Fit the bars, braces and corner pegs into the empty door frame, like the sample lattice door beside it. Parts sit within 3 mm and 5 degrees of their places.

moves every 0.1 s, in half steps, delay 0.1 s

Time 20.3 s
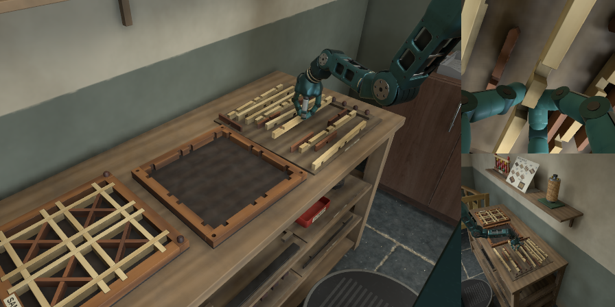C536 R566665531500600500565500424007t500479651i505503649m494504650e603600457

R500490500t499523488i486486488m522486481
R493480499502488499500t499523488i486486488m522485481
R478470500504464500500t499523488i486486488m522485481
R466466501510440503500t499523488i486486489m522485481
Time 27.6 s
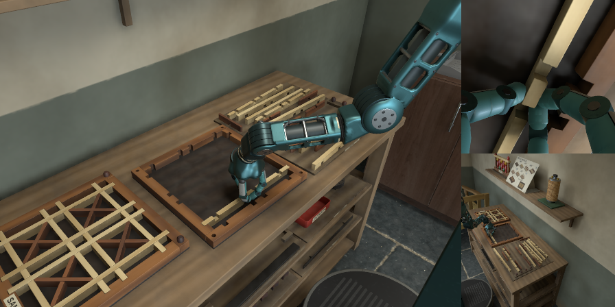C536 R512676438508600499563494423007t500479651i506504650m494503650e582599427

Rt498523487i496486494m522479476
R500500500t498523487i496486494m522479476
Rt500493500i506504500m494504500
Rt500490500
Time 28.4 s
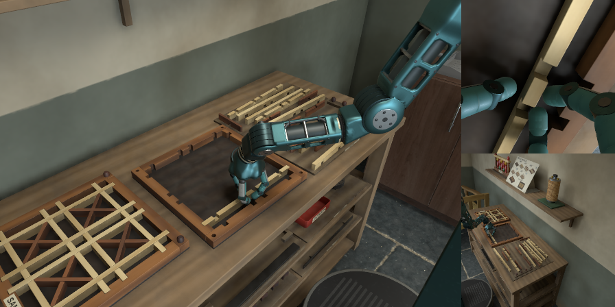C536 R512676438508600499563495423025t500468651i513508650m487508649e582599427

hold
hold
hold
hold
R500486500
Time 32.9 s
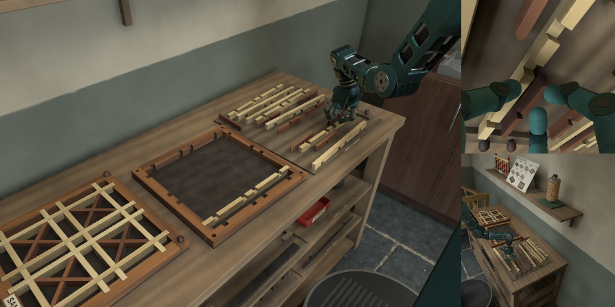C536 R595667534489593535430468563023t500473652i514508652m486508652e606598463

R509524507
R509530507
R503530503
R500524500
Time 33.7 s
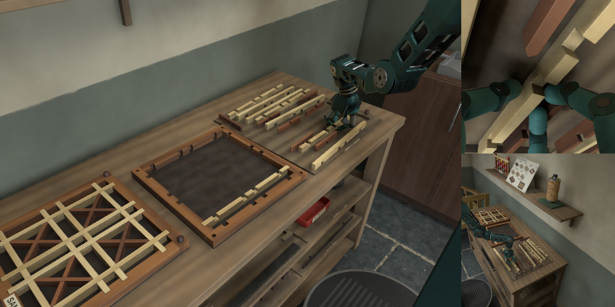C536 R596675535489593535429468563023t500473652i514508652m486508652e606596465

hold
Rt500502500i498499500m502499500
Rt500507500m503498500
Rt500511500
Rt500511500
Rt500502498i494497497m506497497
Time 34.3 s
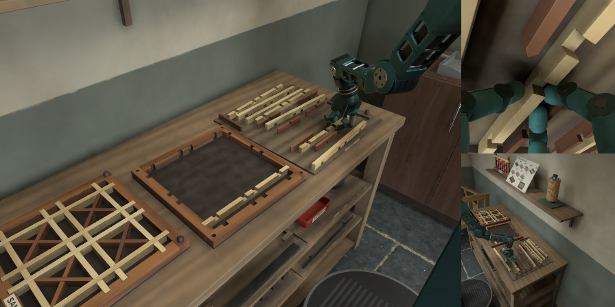C536 R596675535489593535429468563018t500478653i513507652m488507652e606596465

Rt500509493i483490489m517490489
Rt500518488i474485481m526485481
Rt500522488
Rt500523488i479488484m521488484
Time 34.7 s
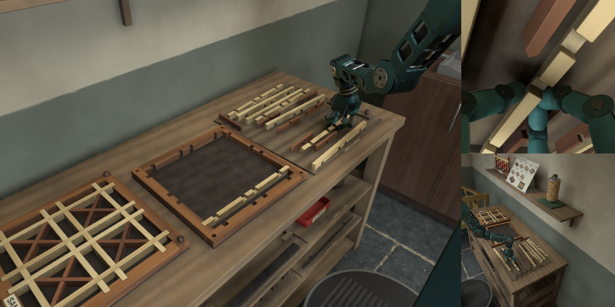C536 R596675535489593535429468563007t500478651i506504649m494503649e606596465

R500492500t500522489
R500482500
R500468500
R500458500
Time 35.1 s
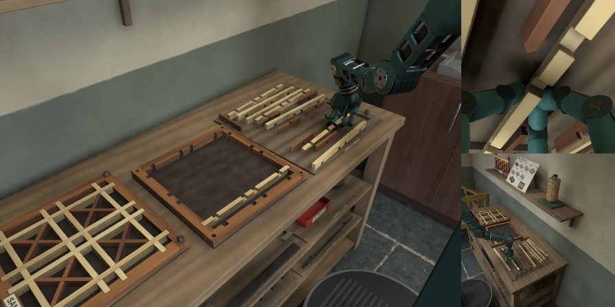C536 R596674535489593535430468563007t500478651i506503649m495503649e606597465

R500458500
R500466500
R500480500
hold
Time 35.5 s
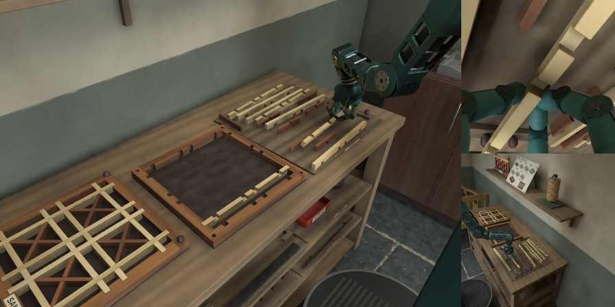C536 R596666535489593535429468563007t500478651i506503649m495503649e606598463

hold
hold
R485492491500488500500
R467482479497474499500
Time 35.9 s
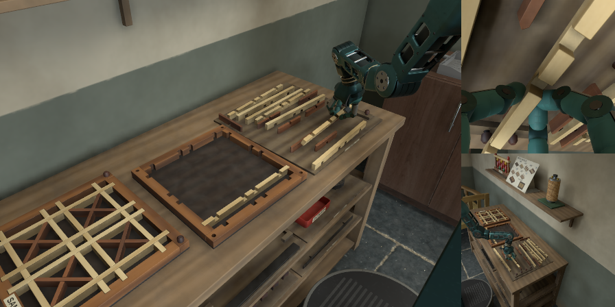C536 R596665535489593535429468563007t500478651i506503649m495503649e606598463

R446474464497460497500
R432470455496448495500
R424468451498442494500
R424470451497440493500
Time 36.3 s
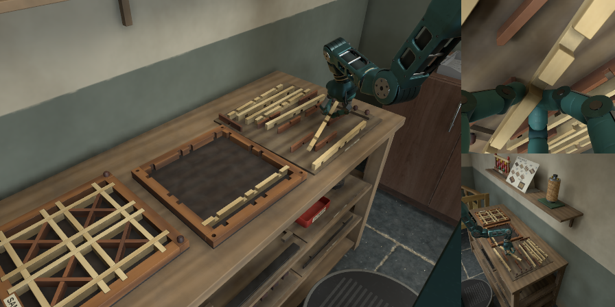C536 R584659527481594528412471538007t500478651i506503649m495503649e604599458

R424472451498440494500
R424472451498442494500
R424472451498442494500
R424472451500440494500
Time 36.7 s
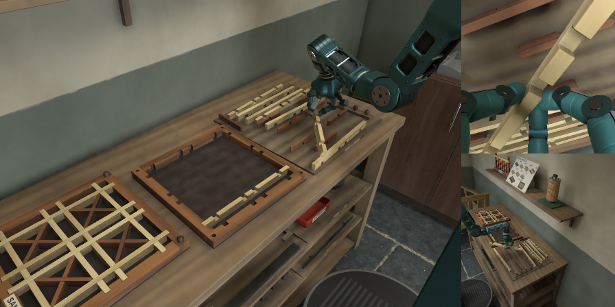C536 R568653517476596517403476498007t500478651i506503649m495503649e601601452

R424474451500440494500
R424474451500442494500
R422474452502442495500
R422474452502442495500
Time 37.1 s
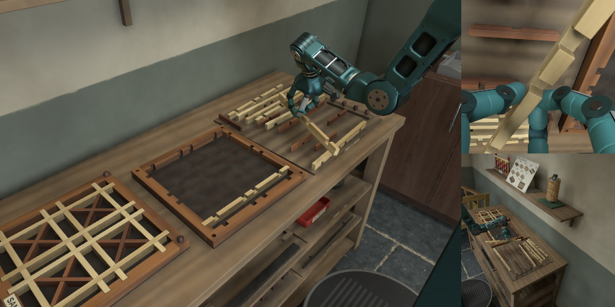C536 R552648506476597507411481458007t500478651i506503649m495503649e596601449

R424474451502442495500
R424476451502442495500
R424476451505442496500
R422476452505440496500
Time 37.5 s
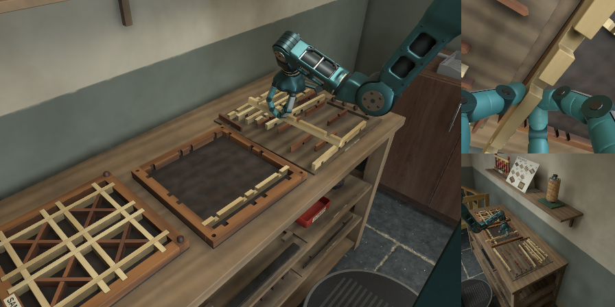C536 R535643496479598499436486424007t500478651i506503649m495503649e590599447

R424476451506442498500
R424478451506442498500
R425478449506442498500
R423478449506442498500
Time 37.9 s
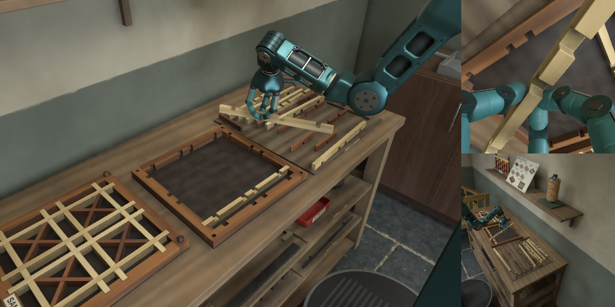C536 R519638485483599496473491404007t500478651i506503649m495503649e583597444

R423478449506442500500
R421480450504440500500
R424480451505440502500
R424480451505442502500
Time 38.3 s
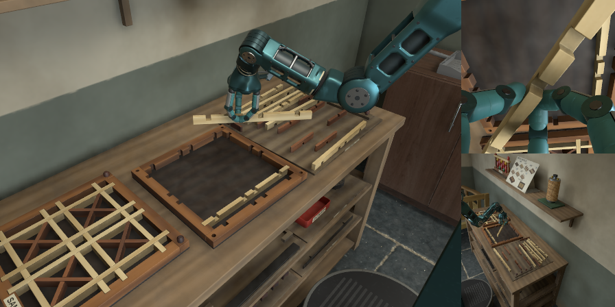C536 R503634475487599493516495401007t500478651i506503649m495503649e575594442

R424480451508442503500
R426482451506444504500
R437486457505450502500
R447490466503458503500
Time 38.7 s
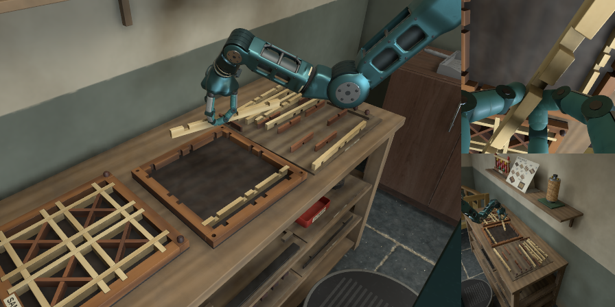C536 R488630464489599493554500416007t500478651i506503649m495503649e567590440

R460492475502470504500
R473496483502480504500
R487498490501490502500
hold
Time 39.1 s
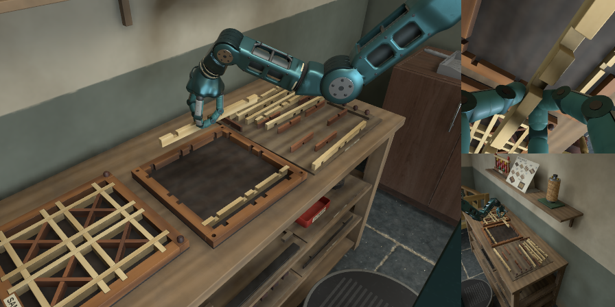C536 R480629459489599492570502429007t500478651i506503649m495503649e562586439

hold
hold
hold
R501500502
hold
R501500502
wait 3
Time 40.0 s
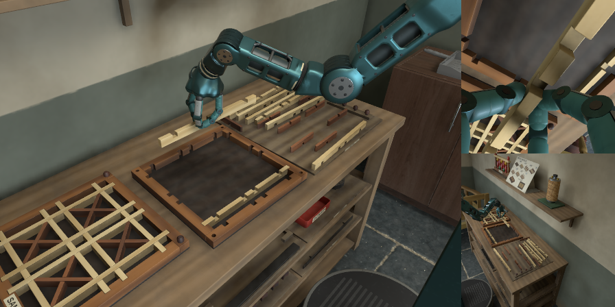C536 R480629459488599492570502429007t500478651i506503649m495503649e562586439

R502502499
R502510499e502512499
R500524500e500526500
R500536500e500538500
R500546500e500542500
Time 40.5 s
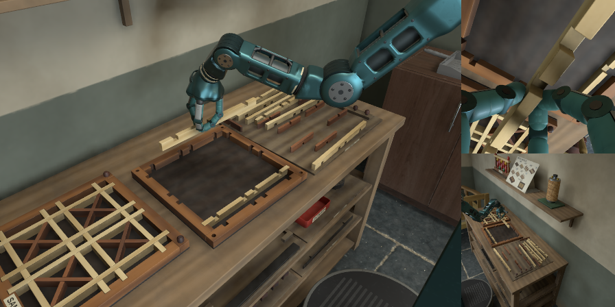C536 R480632459488599492570502429007t500478651i506503649m495503649e562589439

R500552500e502544499
R501552502e502544499
R500544500e500544500
R500540500e500544500
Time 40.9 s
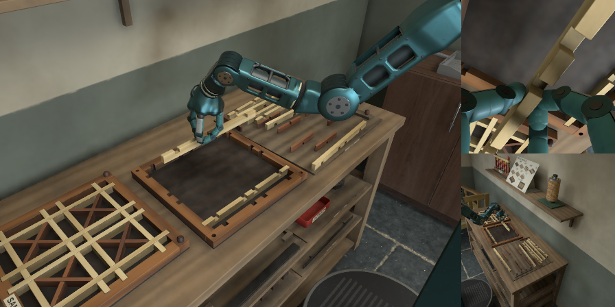C536 R480643460489599492570502429007t500478651i506503649m495503649e563598439

R500540500e500544500
R500542500e500544500
R500542500e500544500
R500544500e500544500
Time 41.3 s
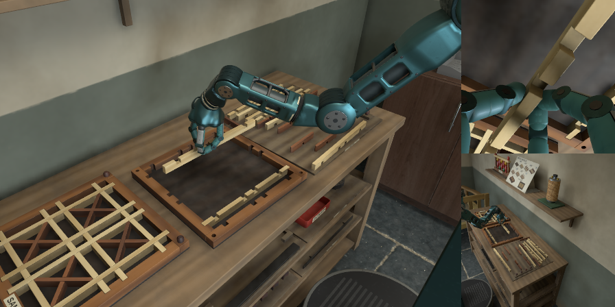C536 R480652459488599492570502429007t500478651i506503649m495503649e563607439

R500542500e500544500
R500542500e500544500
R500544500e500544500
R500542500e500544500
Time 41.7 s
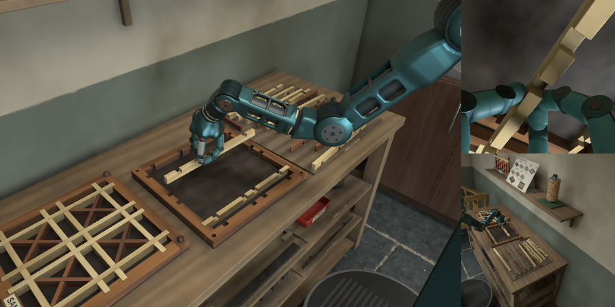C536 R480661459488599492570502429007t500478651i506503649m495503649e563616439

R500540500e500544500
R500534500e498542501
R500522500e498534501
R500510500
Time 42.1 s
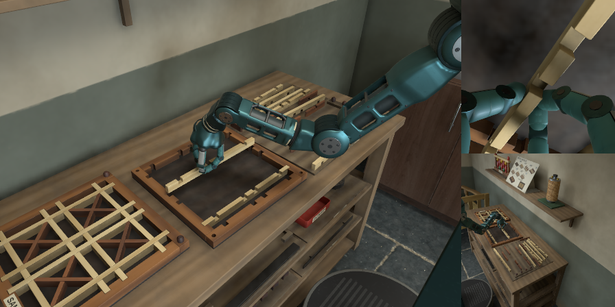C536 R480669459488599492570502429007t500478651i506503649m495503649e562625439

hold
hold
R503504501502500499500
R503508501
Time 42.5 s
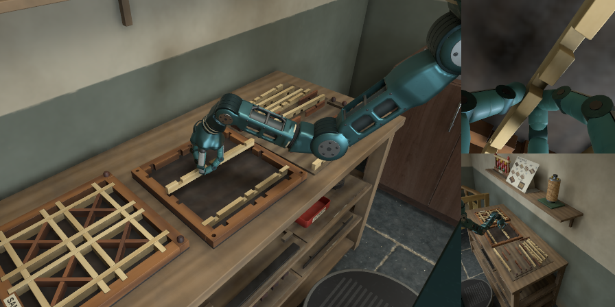C536 R480670459488599492570503429007t500478651i506503649m495503649e562627439

R502510499502500499500
R500510500
R500510500
R500512500
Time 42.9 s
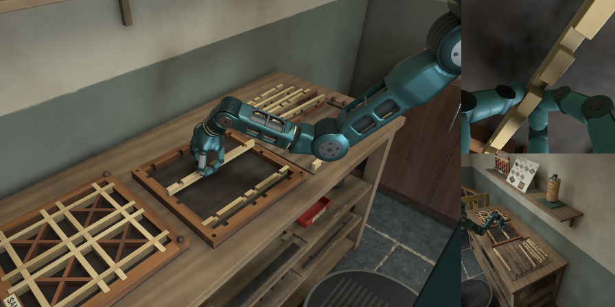C536 R480672460489599493570503429007t500478651i506503649m495503649e563628439

hold
hold
hold
R500510500
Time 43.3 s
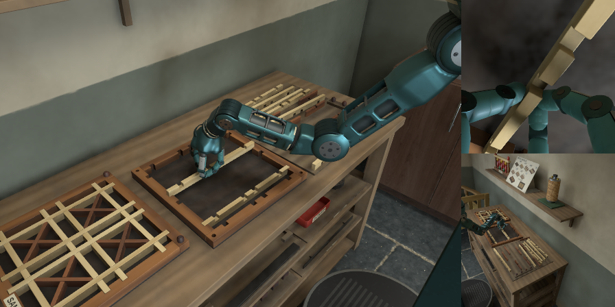C536 R480673460489599493570503429007t500478651i506503649m495503649e563628439

R501520502
R501522502
R500518500
hold
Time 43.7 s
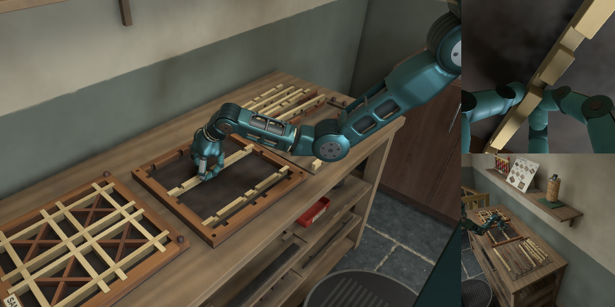C536 R480677460489599493570503429007t500478651i506503649m495503649e563628439

hold
hold
hold
Rt500502498i500500501m500500501
Rt500492500i508505504m492505504
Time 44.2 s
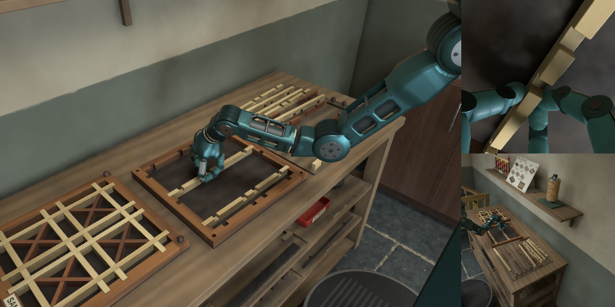C536 R480678460489599493570503429007t500478651i506503649m495503649e563628438

Rt500489500
Rt500489500m491505503
Rt500497500m495503501
Rt500504500m498501500
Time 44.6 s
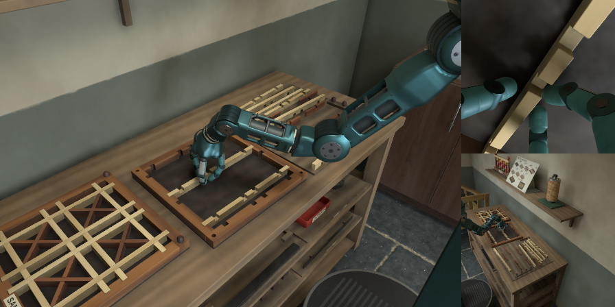C536 R480677460489599493570503429026t500467651i513508652m486508653e563628438

Rt500506501m501500500
hold
hold
hold
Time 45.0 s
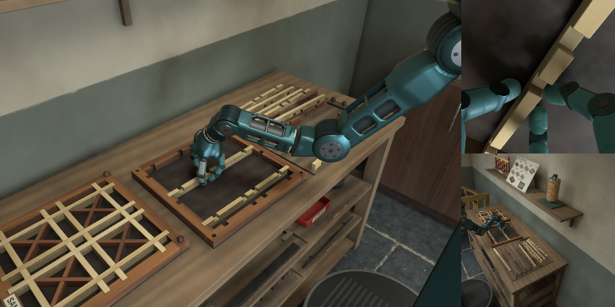C536 R480677460489599493570503429023t500473652i514508652m486508653e563628438

hold
R500486500
R500468500
R500458500
R502460504501502502500
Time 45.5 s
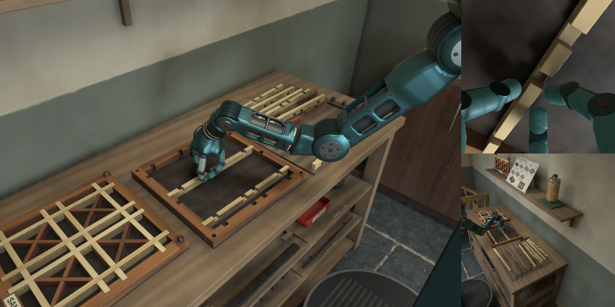C536 R480673460489599493570503429023t500473652i514508652m486508653e563628438

R503470514503520514500
R505480528504542524500
R507488543503564529500
R506486556500578530500
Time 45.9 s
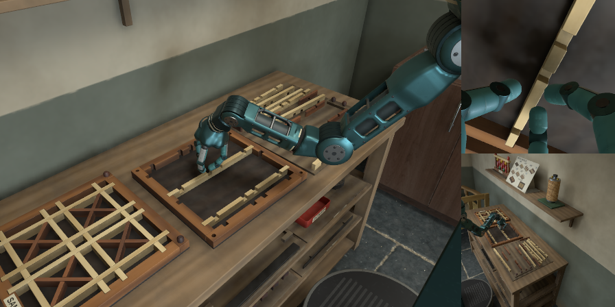C536 R480667464476597499554512417023t500473652i514508652m486508653e565630438

R506488562497582529500
R507492564494584526500
R509492563488584524500
R510492565486584523500
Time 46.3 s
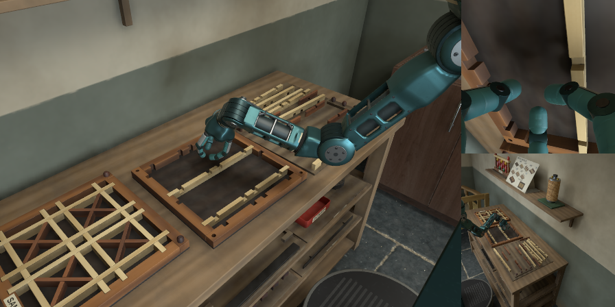C536 R482665477461591515495514401023t500473652i514508652m486508653e567631438

R511492569484584524500
R512492571481584523500
R516494571478584524500
R518494570476584525500
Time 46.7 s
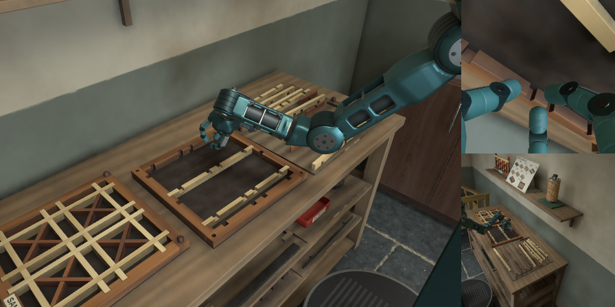C536 R484663492459587528438496421023t500473652i514508652m486508653e560625443

R521494571475582523500
R523494573473580524500
R528494573471580525500
R530494572471580525500
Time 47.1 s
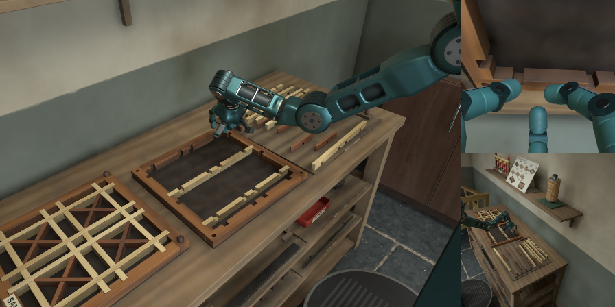C536 R489663507462586535408471472023t500473652i514508652m486508653e555616453

R531494571469580526500
R535496570469580526500
R540498570468578526500
R541498569468578526500
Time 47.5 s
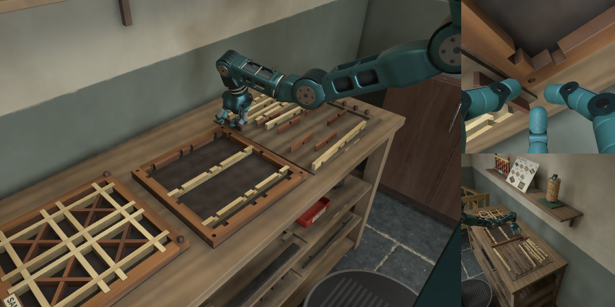C536 R496662522468587537417455533023t500473652i514508652m486508653e554607467

R544498566468578526500
R546498563468578528500
R548500560468578528500
R550500559468578528500
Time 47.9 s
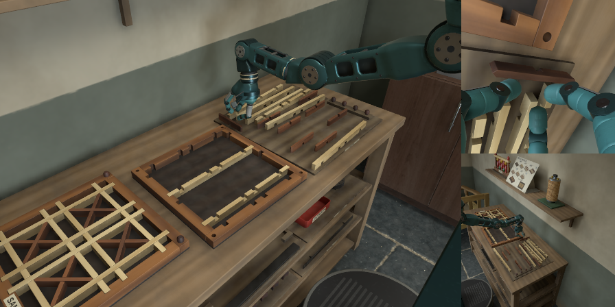C536 R505662535470589534459456580023t500473652i514508652m486508653e560599481

R553500556468578528500
R554500553468578528500
R555502549468578526500
R556504546469578526500
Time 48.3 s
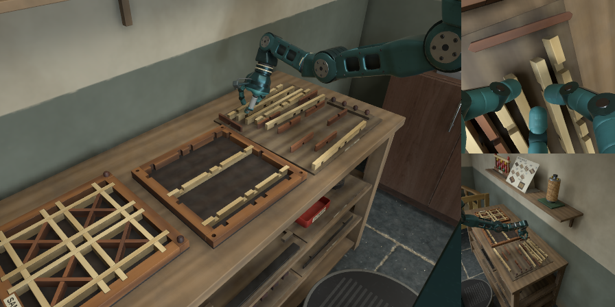C536 R516662547471591530518475595023t500473652i514508652m486508653e571600491

R555504544471578525500
R556504542471580525500
R557504539471582523500
R558506535472582520500
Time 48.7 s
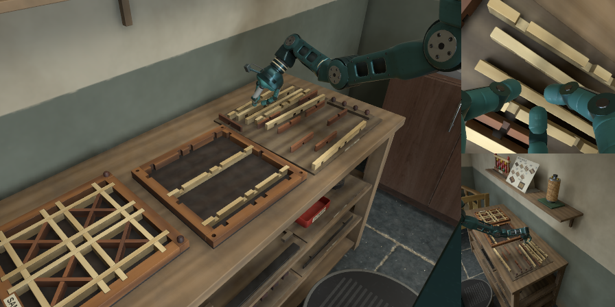C536 R528663556471592527570501571023t500473652i514508652m486508653e584606494

R556506531473582520500
R555506529475582517500
R555508529473584513500
R553508528474584511500
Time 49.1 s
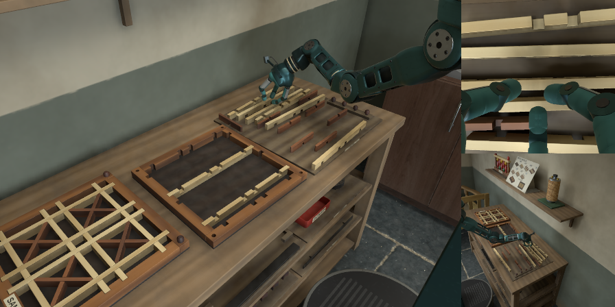C536 R540664563474593524596522518023t500473652i514508652m486508653e593616490

R552510526474584506500
R548510523473582502500
R541510520474572500500
R530510516477558496500
